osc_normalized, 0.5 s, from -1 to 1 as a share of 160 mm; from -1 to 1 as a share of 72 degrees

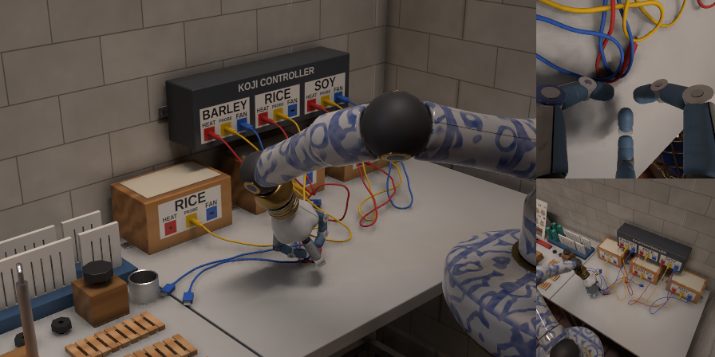R 468 168 833, 4 -55 -83, -80 -51 30, 24, tips 0 -23 135, 16 9 133, -16 9 132. Base. Camera -500 1107 1548, 70 -60 -38, -65 -76 -1

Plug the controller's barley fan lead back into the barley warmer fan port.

[-0.034, 0.074, 0.130, 0.009, 0.002, 0.060, 0.71, 0.000, 0.011, -0.005, 0.000, 0.000, 0.000, 0.000, 0.000, 0.000, 0.000, 0.000, 0.000]
